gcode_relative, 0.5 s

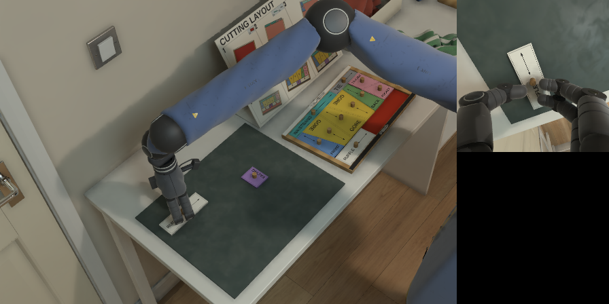R 742 344 34, -4 0 -100, -89 45 4, 18, tips 0 -21 159, 15 19 160, -15 19 160. Camera -47 860 1313, 48 -44 -76, -75 -66 -9

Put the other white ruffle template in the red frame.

G91 G1 X0.8 Y-1.2 Z-16.0 A0.0 B0.0 C0.0 S6.3
M100 (thumb) 0.0 5.9 0.0
M100 (index) 0.0 -5.1 0.1
M100 (middle) 0.0 -5.1 0.6
